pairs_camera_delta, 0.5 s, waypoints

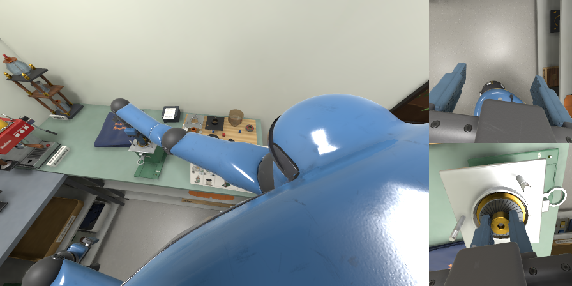R -395 -23 789, 0 57 82, -4 82 -57, 25. L -517 442 565, -32 44 84, 37 -76 54, 94. Base. Head -38 55. Camera 1636, 0 -57 -82

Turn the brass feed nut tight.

R: position x=+0 y=+0 z=+0 rotation rx=+0.1 ry=+8.6 rz=+12.5 grip=-8 | L: position x=+0 y=+0 z=+0 | base forward=+0 left=+0 turn_left=+0.0
